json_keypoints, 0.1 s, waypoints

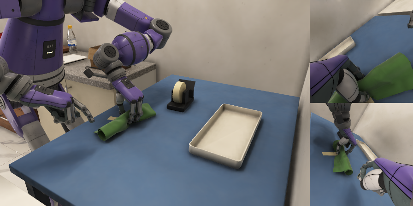R 364 -200 78, 12 12 -99, 68 71 17, 0, tips 33 78 94, 29 109 121, 5 40 64, -10 38 59. L 400 13 20, 0 0 -100, -100 3 0, 16, tips 15 -23 124, 24 -53 126, 6 -55 125, -10 -43 56. Base. Camera 848 -525 396, -49 76 -42, 84 54 0
{"right": {"points": [349.9, -214.6, 196.4, 357.4, -206.9, 76.5, 371.1, -192.8, 79.9], "thumb": [33.2, 78.1, 94.0], "index": [29.2, 109.5, 121.3], "middle": [5.2, 39.8, 63.9], "ring": [-9.7, 37.9, 58.5]}, "left": {"points": [399.8, 13.0, 139.5, 381.6, 13.4, 19.5, 417.6, 12.3, 19.5], "thumb": [15.0, -23.0, 124.1], "index": [23.7, -53.3, 125.7], "middle": [6.3, -54.8, 124.7], "ring": [-10.0, -42.8, 55.7]}, "base": [0.0, 0.0, 0.000]}

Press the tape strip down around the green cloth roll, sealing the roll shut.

{"right": {"points": [349.8, -214.3, 196.3, 357.7, -207.0, 76.4, 371.3, -192.8, 79.8], "thumb": [33.6, 77.5, 94.8], "index": [28.9, 109.4, 121.8], "middle": [5.2, 39.8, 63.8], "ring": [-9.6, 37.9, 58.4]}, "left": {"points": [401.5, 13.4, 136.9, 388.6, 13.7, 17.1, 409.6, 13.1, 16.7], "thumb": [16.0, -33.4, 122.2], "index": [22.6, -47.9, 123.9], "middle": [6.1, -51.8, 123.6], "ring": [-9.9, -41.5, 57.1]}, "base": [0.5, 0.5, 0.000]}
